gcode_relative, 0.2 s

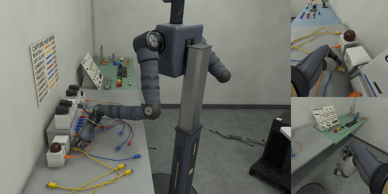R 265 -371 241, 19 49 -85, 93 -37 0, 17, tips 17 24 106, 17 69 108, 6 43 74, -10 40 66, -21 39 60. L 250 563 42, 45 42 -79, 73 -68 6, 0, tips 7 -49 122, 18 -41 122, 6 -44 70, -10 -41 63, -21 -39 57. Base. Camera -666 1125 776, 57 -72 -40, -77 -64 5

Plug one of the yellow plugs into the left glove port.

T1 G91 G1 X0.0 Y0.0 Z0.0 A0.0 B0.0 C0.0 S17.3
T2 G91 G1 X-0.8 Y-0.8 Z0.0
T2 M100 (middle) 0.0 -0.1 1.1
T2 M100 (ring) 0.0 1.0 1.1
T2 M100 (little) -0.3 -0.1 1.2
